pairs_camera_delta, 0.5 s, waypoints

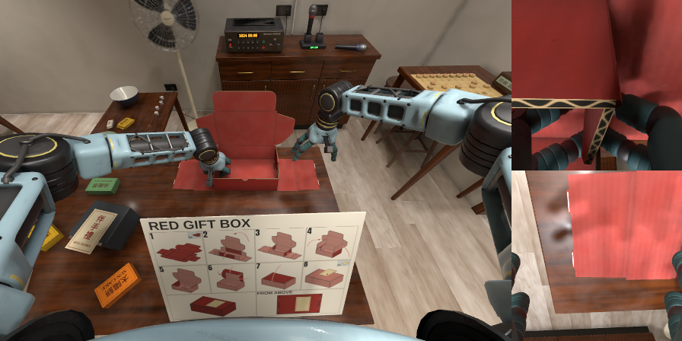R 199 -57 675, -2 57 82, -100 -1 -1, 112, tips 19 -67 131, 19 66 131, -19 66 131, -19 -66 131. L -141 -3 737, 1 30 95, -100 0 1, 0, tips 18 0 127, 19 -12 127, -19 -5 121, -19 8 122. Base. Head 0 53. Camera 606, 0 -60 -80

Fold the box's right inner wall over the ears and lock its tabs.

R: position x=+115 y=+23 z=+19 rotation rx=-2.6 ry=+10.4 rz=-7.8 thumb thumb_x=+0 thumb_y=+0 thumb_z=+0 index index_x=+0 index_y=+0 index_z=+0 middle middle_x=+0 middle_y=+0 middle_z=+0 ring ring_x=+0 ring_y=+0 ring_z=+0 | L: position x=-1 y=+5 z=+8 rotation rx=+0.3 ry=-0.3 rz=+0.1 thumb thumb_x=+1 thumb_y=-16 thumb_z=-10 index index_x=+0 index_y=+22 index_z=-11 middle middle_x=+0 middle_y=+9 middle_z=-4 ring ring_x=+0 ring_y=-12 ring_z=-6 | head pan=-0.1 tilt=+0.0
